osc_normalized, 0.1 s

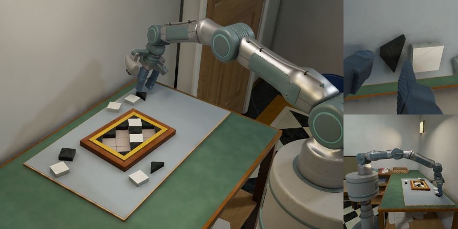R 825 -201 59, 26 13 -96, 28 94 20, 37. Base. Camera -73 1024 972, 43 -71 -56, -83 -55 6

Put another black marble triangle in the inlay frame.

[0.001, -0.003, -0.039, 0.000, 0.000, 0.000, 0.18, 0.000, 0.000, 0.000]
